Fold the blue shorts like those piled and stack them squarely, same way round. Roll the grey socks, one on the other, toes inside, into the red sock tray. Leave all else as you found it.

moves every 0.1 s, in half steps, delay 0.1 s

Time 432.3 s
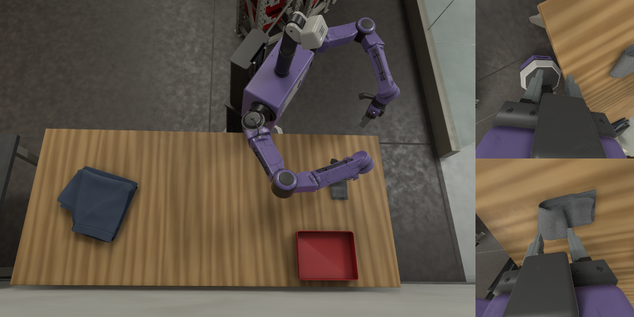C571 R634845352500600502494502400049e555783323 L671852420482594471450466421045e661797517

R502504523468508504500
R502504523468508504500
R502506523470508503500
R502506523472508503503
R501506521473506501500e536482530
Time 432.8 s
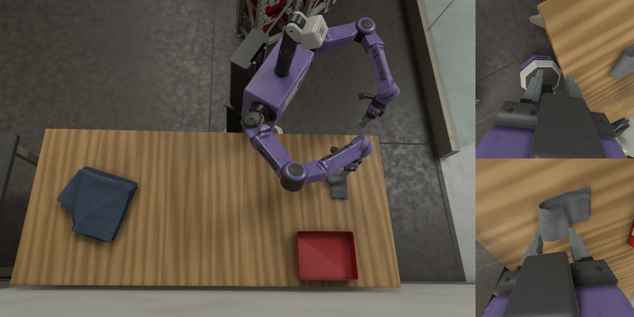C571 R635846357497598481488481403056e563777329 L671852420482594471450466421045e661797517

R501506519475506502500
R501506519477506502500
R502506517479506503500
R502508515479504503500
R503506513481504501500
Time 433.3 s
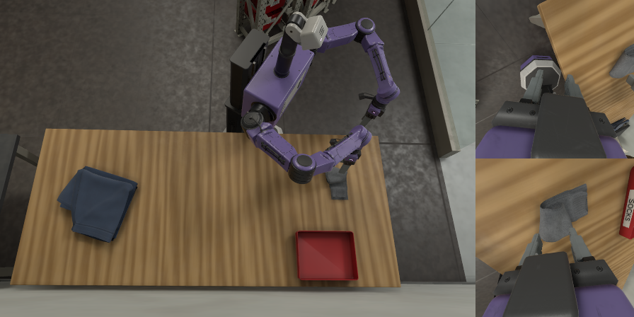C571 R635847360494593465484464408056e571773336 L671851420482594471450466421045e661797517

R502504509
hold
hold
hold
R499504504496500501503
R500508508491500502505
